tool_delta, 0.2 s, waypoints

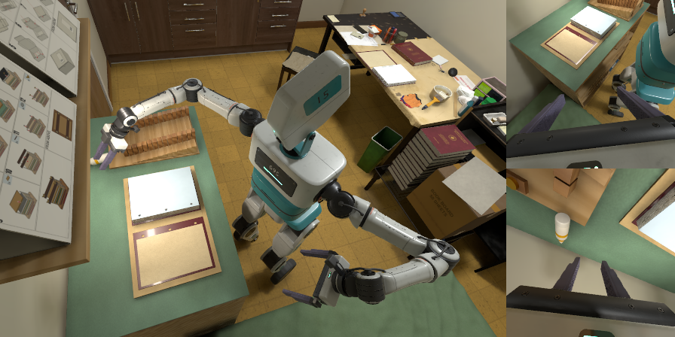R -549 1035 735, -53 77 -35, 62 7 -79, 52. L 243 894 256, -48 80 35, 47 -10 88, 128. Base. Camera 1151, 9 80 59, 99 -12 0

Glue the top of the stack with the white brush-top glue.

R526454504506510515500 L500500499 B500500500
